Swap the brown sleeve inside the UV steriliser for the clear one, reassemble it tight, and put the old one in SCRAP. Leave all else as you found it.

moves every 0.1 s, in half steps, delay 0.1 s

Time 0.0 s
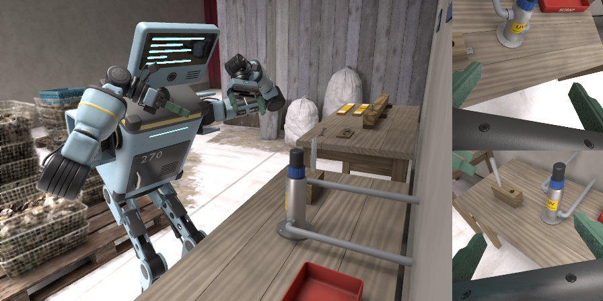C518 R467544480585550513523487403110e398567418 L518553521518574435415478452110e551554606

hold
R500494500 L500494500
R498480500e498482502 L498480500e505500479
R498462502e497464505 L498462502e505492467
R500450500e495454505 L500452500e504480469
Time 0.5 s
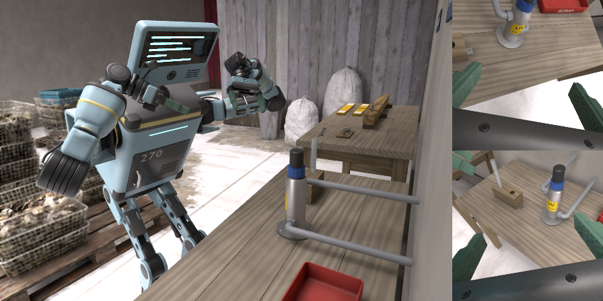C518 R467538480585550513523487403110e398562419 L518547521518573434415478453110e552553602

R500448500e497452505 L500448500e500470474
R500450500e497454505 L500450500e501470478
R500458500e495458505 L500456500e498470484
R502470500e488468504 L502470498e497476494
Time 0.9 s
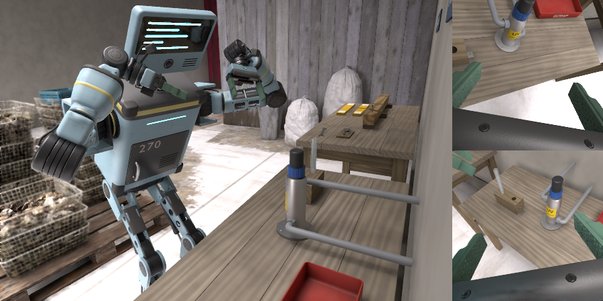C518 R467529480585550513523487403110e397552420 L518538521518573434415478452110e552547597

R502488498 L502488498e498490498
Le500500498
hold
hold
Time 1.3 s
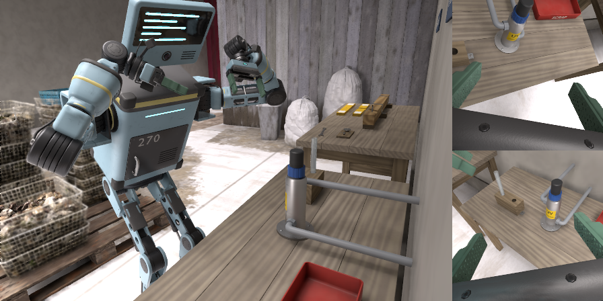C518 R467528480585551513523488403110e396551420 L518537521518574435415478452110e552546597

hold
hold
B504499506
B512496520
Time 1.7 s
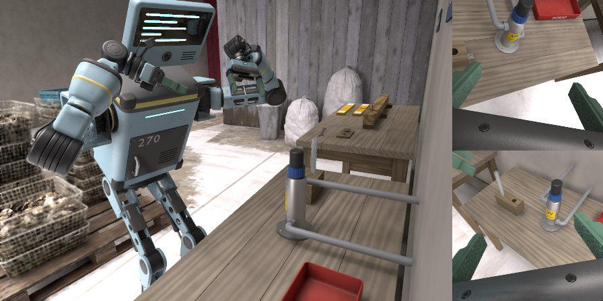C518 R468527480585550514524487404110e397551420 L519536522519573435415478451110e552546597

B521492536
B530489550
B537487561
B541486568
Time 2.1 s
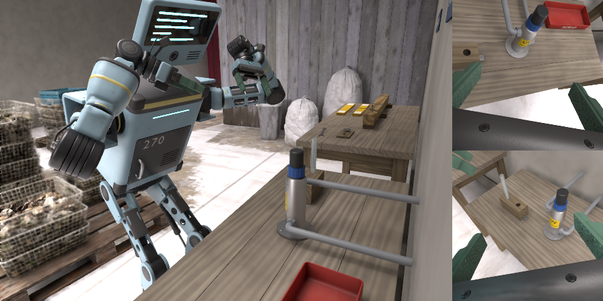C518 R486527477582550528539487409110e422550408 L529536526529573438424478439110e550546605

B543486570
B542486569
B537488563
B531490553
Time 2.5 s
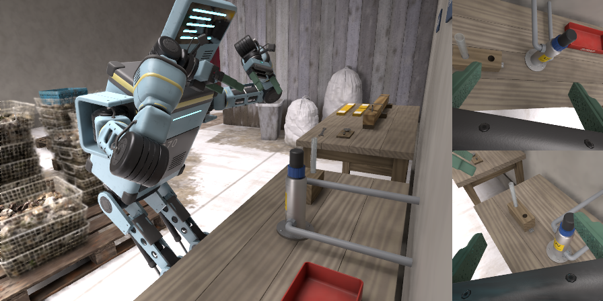C518 R507528476575551542554488417110e461550397 L541537532539574445436478426110e547546616

B523492539
B514495524
hold
hold
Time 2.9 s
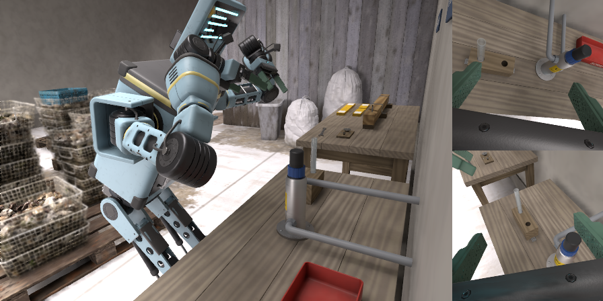C518 R517528478572551548561488422110e477551395 L546537537543574448443478421110e545546620

hold
hold
hold
hold
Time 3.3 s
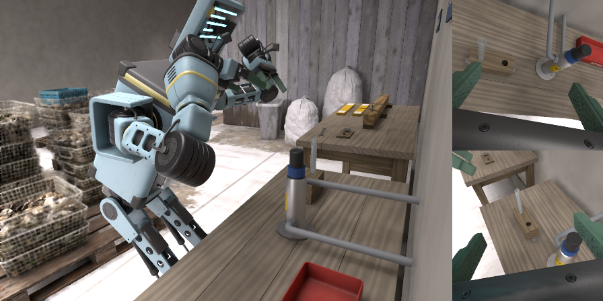C518 R516527478572550548561488421110e476550395 L546537537543574448442478421110e545546620

hold
hold
hold
L503498495496498501500
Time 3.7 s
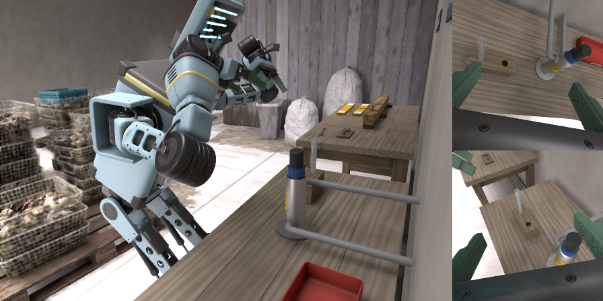C518 R516527478572550548561487421110e477550395 L546536537543573448442478421110e545546620

L509492491492496499500
L512486484488494500500
L517482479484492498500e500496498
L523478475478490499500e497496505
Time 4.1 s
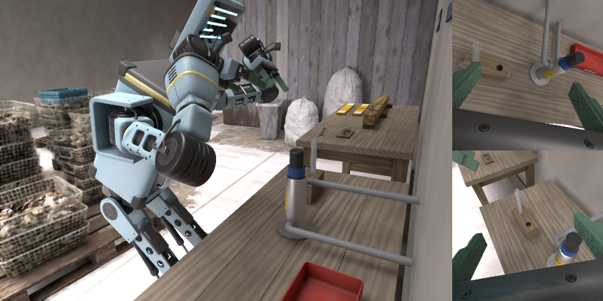C518 R516527478572550548561487421110e477550395 L548534534546569444446471421110e545546620

L526470470471488498500e499500504
L530464467467488497500e498500502
L533456465465488497500e500498500
L537450464461488495500e500498498
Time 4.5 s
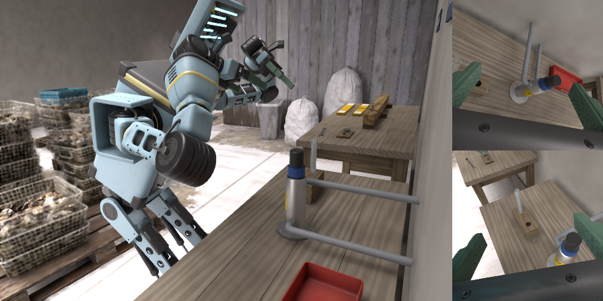C518 R516527478572550548561487421110e477550395 L554526527552554434452454425110e545545620

L539442462457488494500e502500498
L539438464454490492500e500498498
L540430466452492491500e500500500
L538426470450494489500e498500502
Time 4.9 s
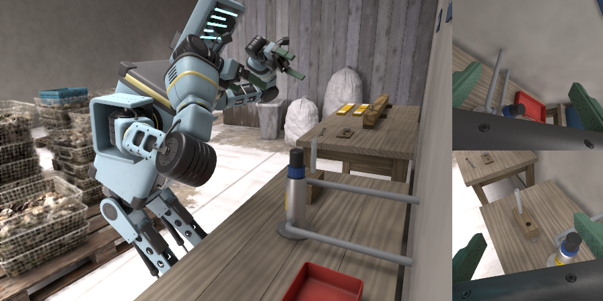C518 R516527478572550548561487421110e477550395 L564511518560523424455431443110e545545619

L532424471450498487500e500502500
L527422476449502485500e500502498
L517420477451506483500e502502498
L507424481455512482500e501500496
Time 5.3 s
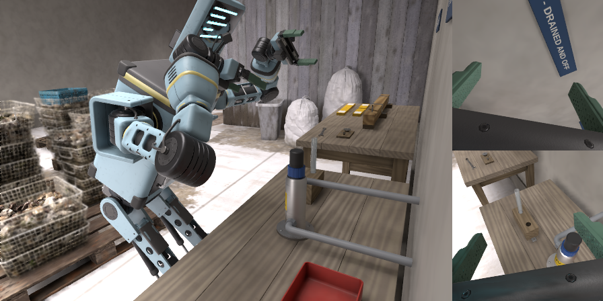C518 R516527478572550548561487421110e476551395 L569496513560493420448421468110e545545619

L497428480459516480500e502500498
L487438480464520475500e500498500
L475450479470526474500e500502500
L466466477478530473500e500500500
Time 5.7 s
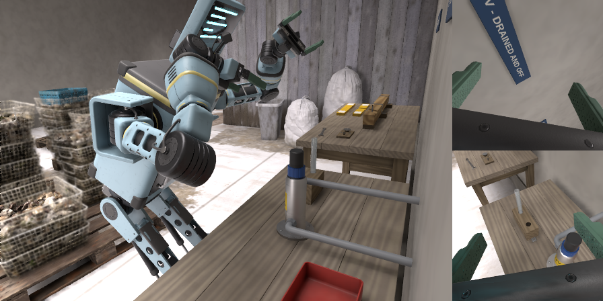C518 R516527478572550548561488421110e477550395 L566482509544462418433426499110e546545619

L458480474486532472500e502502498
L452496473496534472500e502502498
L446510473504536471500e502504498
L443518480509532466500e500502500
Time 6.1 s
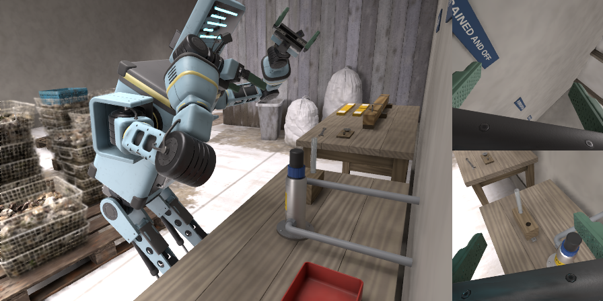C518 R516527478572550548561487421110e477551395 L556481503513452413422441521110e546545618

L445524484513526462500
L450534487518522459500e497494505
L458546488525518460500e500502500
L470558488531512461500e502506498
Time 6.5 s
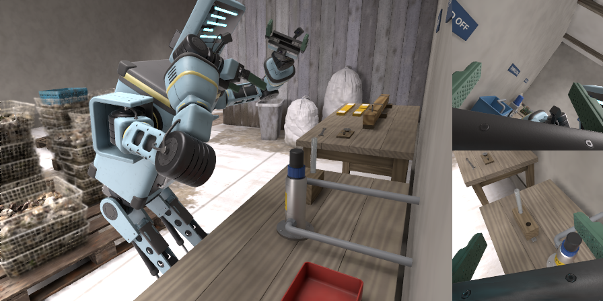C518 R516527478572550548561487421110e477550395 L545488500485463408412462529110e546545618

L484570488533508465500e501500496
L497576490536504469500e500500500
L507580495538500472500e500500500
L520580499541496474500e500498500
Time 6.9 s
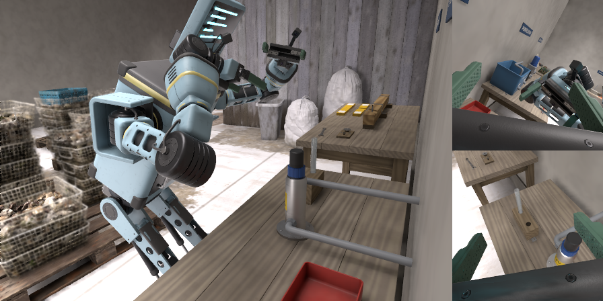C518 R516527478572550548561487421110e477550395 L544506498476497403405479524110e546545618

L531580502541494476500e500494500
L537574507538490480500e500498500
L542570512536488483500e500498500
L545564516534486485500e500498500
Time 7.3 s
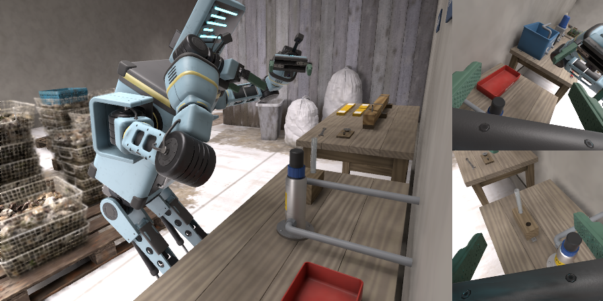C518 R516527478572550548561487421110e477551395 L551520499484523404402488514110e546545618

L547558520533484487500e501498496
L546550522529482490500e501500496
L541542520525484490500e500500500
L539538521523486493500e500498500
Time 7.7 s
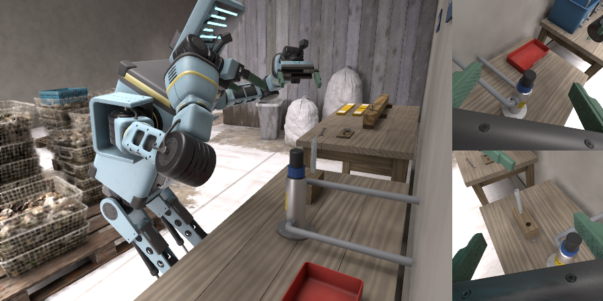C518 R516527478572550548561487421110e477551395 L562532504499546411400496499110e546545618

L535530519519486493500e500498500
L529522516516488496500e500496500
L520516515512490496500e500500500
L514510510508494497500
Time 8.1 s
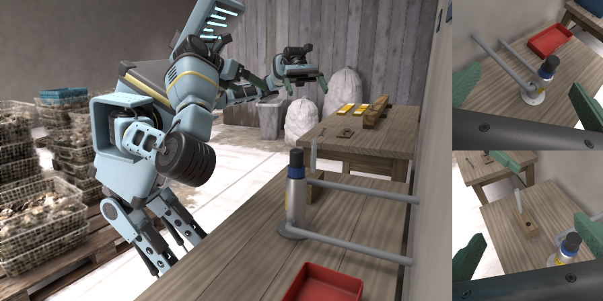C518 R516527478572550548561487421110e477550395 L567536507507554416400499491110e546545618

L509508505506496499500
hold
L500500500500500500500
hold
hold
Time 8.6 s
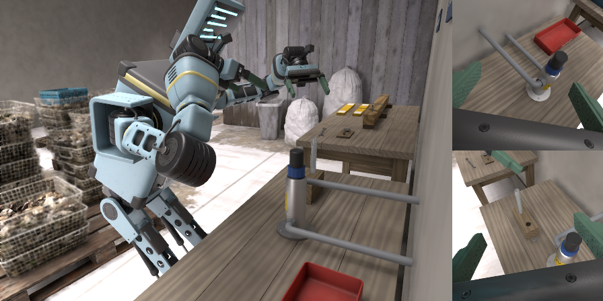C518 R516527478572550548561487421110e477550395 L569537508509556418401500489110e546545618

R515514490500502502500 L491512493500500500465
R531532477501502504500 L482528484
R549550463501504506500 L472548476
R562562453501506508500 L465558471
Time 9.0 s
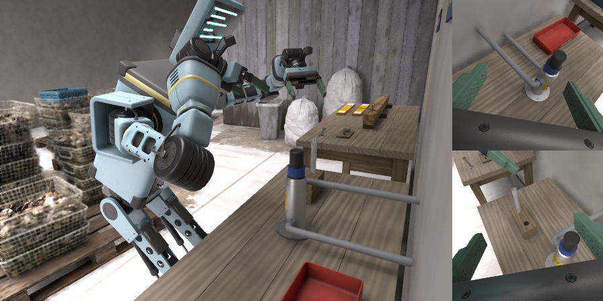C518 R520532475571552547560489421110e474557393 L566541506509556418401500489082e546547618

R561574449503506508500 L461562469502500500500
R555580446503506508500 L462558471
R536590444501508508500 L470546476
R519596449501508510475 L482530484
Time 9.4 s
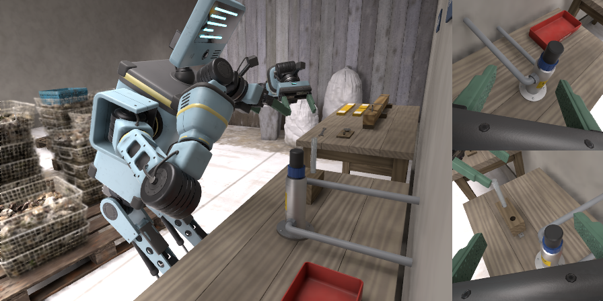C518 R533548464570555545557494418110e464571390 L558554500509557418401500489075e547551616

R520596467501508510500 L491516493
R528590486501508508500 L495506497
R531570504501506506500
R524546511501502504500
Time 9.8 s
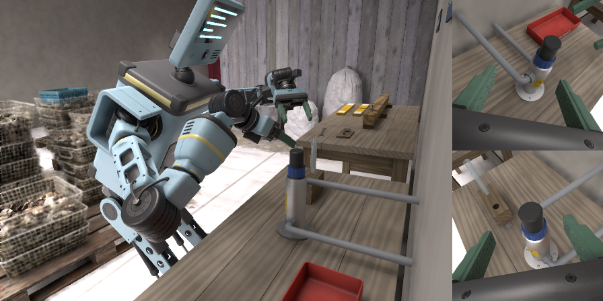C518 R538568458569559542553499415085e457581391 L556557498509557418401500489075e547552616

R513520508
hold
hold
R500500500
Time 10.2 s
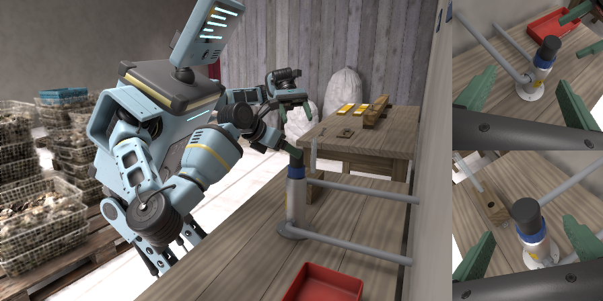C518 R540572460568560542552500415085e458582392 L556557498509557418401500489075e547552616

R502502502500502502489
R511510508
R522516515500500500500
R533524521
R540528525
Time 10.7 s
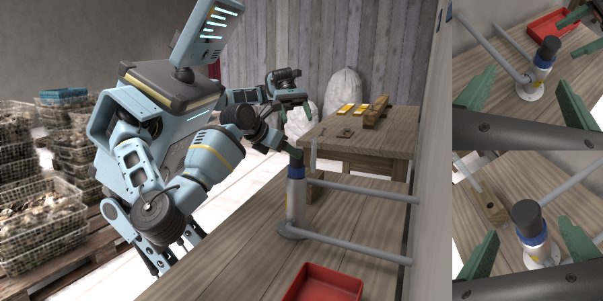C518 R544574462568560542552500415074e462584395 L556557498509557418401500489075e547552616

R536528523
R529524518
R522520515
R518516514
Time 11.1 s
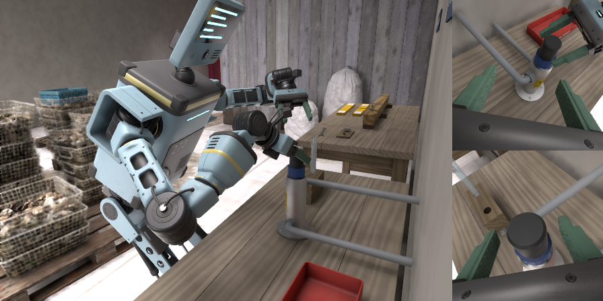C518 R551580466568560542552500415074e466587399 L556557498509557418401500489075e547552616

R511510507
hold
hold
R500500500500500500460
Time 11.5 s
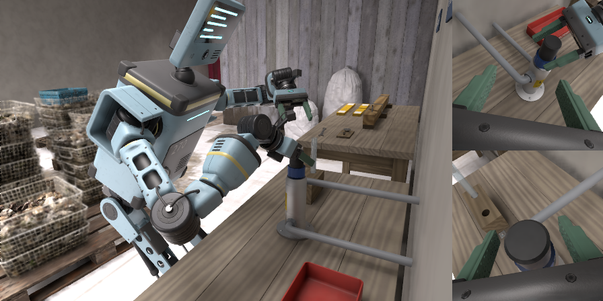C518 R553581468568560542552500415074e467588400 L556557498509557418401500489075e547552616

R500500500500500500460
R500500500500500500460
R500500500500500500460
R498500502500500500460
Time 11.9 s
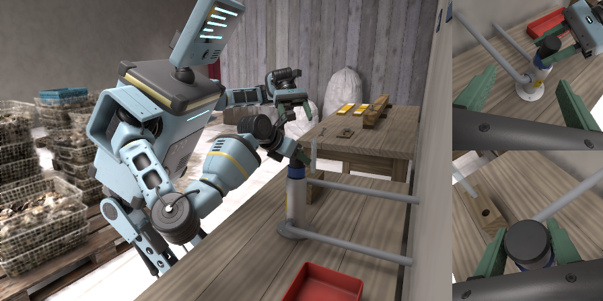C518 R553581467568560541552500414042e467588400 L556557498509557418401500489075e547552616

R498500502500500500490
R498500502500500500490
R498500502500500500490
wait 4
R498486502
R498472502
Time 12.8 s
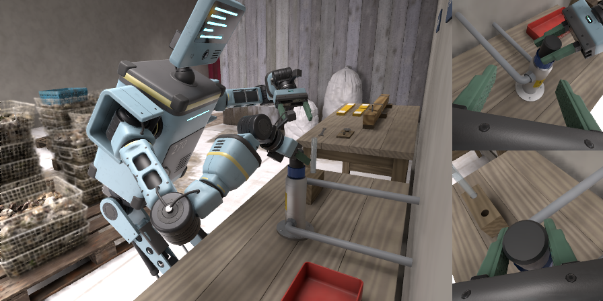C518 R553581467568560541552500414041e467588400 L556557498509557418401500489075e547552616

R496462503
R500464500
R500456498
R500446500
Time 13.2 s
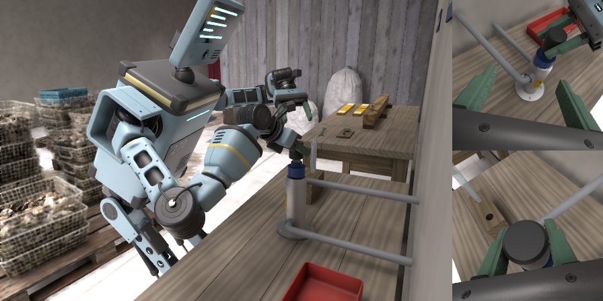C518 R553572468568560541552500414042e471583400 L556557498509557418401500489075e547552616

R500448500
R500460500
R500478500
hold
